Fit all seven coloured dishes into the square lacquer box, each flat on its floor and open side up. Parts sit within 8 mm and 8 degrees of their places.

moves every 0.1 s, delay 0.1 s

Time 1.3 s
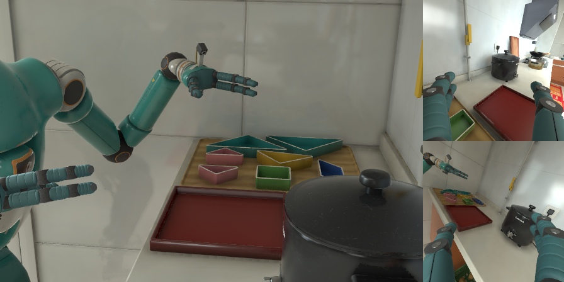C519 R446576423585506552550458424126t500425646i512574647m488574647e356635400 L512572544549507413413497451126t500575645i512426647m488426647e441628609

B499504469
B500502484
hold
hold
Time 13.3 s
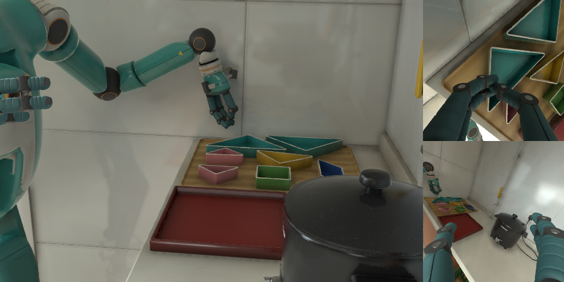C519 R441545420588507547545458421126t500425646i512574647m488574647e333590400 L514610612531595495559477423000t500501641i512500644m488499644e430585624

L500506499500501500500t500504500i500497500m500497500
L500511499t500513502i500488502m500489502
L500513499t500517503i500483502m500484502
L500514499
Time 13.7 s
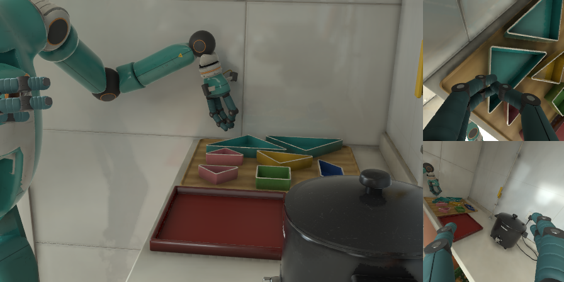C519 R441545420588507547545458421126t500425646i512574647m488574647e333590400 L514613612531595495558477422000t500508642i512494646m488493645e429587623

L500514499t500508502m500492501
L500514499t500502501i500497500
L500514500t500500501m500500501
L500514500t500499501i500501500m500501500e496506496
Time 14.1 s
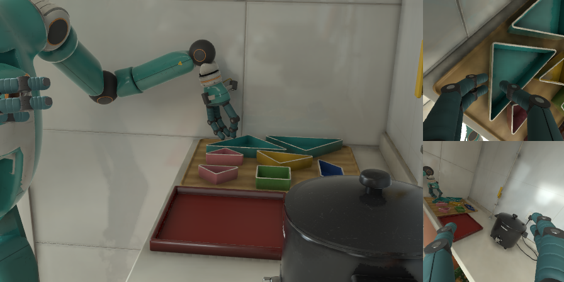C519 R441545420588507547545458421126t500425646i512574647m488574647e333590400 L514619612531595495558477422019t500519644i512482647m488483647e427588622

L500510500e498505496
L500506499i500501500e499503497
Lt500499500i500501500e500501499
hold
